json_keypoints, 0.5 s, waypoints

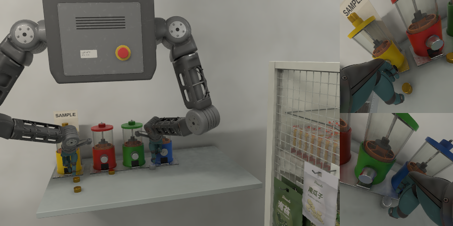R 416 -179 57, 0 1 -100, 98 -18 0, 30, tips 15 16 124, 15 77 125, 6 44 74, -10 40 66. L 331 213 54, -1 0 -100, -94 -35 0, 45, tips 15 -17 124, 24 -77 125, 6 -76 125, -10 -40 66. Base. Camera -1067 -79 572, 97 -12 -19, -13 -99 -3
{"right": {"points": [415.4, -180.0, 176.7, 391.7, -174.9, 56.6, 440.4, -183.7, 56.8], "thumb": [14.9, 15.9, 124.1], "index": [15.2, 77.4, 125.4], "middle": [6.0, 43.6, 74.1], "ring": [-9.9, 39.9, 65.5]}, "left": {"points": [332.0, 212.3, 174.1, 301.1, 201.4, 54.2, 361.6, 223.9, 54.0], "thumb": [14.9, -17.1, 124.3], "index": [23.5, -76.9, 125.4], "middle": [6.1, -76.3, 125.1], "ring": [-9.7, -40.2, 65.7]}, "base": [0.0, 0.0, 0.000]}

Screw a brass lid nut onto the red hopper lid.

{"right": {"points": [415.5, -180.1, 176.7, 391.6, -174.9, 56.6, 440.6, -183.8, 56.8], "thumb": [14.8, 16.0, 124.1], "index": [15.2, 77.3, 125.5], "middle": [6.0, 43.3, 73.8], "ring": [-9.9, 39.9, 64.8]}, "left": {"points": [335.3, 199.7, 142.4, 310.5, 190.8, 22.4, 360.9, 209.0, 22.5], "thumb": [15.0, -22.4, 124.3], "index": [23.5, -71.6, 125.4], "middle": [6.1, -71.3, 125.1], "ring": [-9.8, -40.6, 65.6]}, "base": [0.3, 0.0, 0.000]}
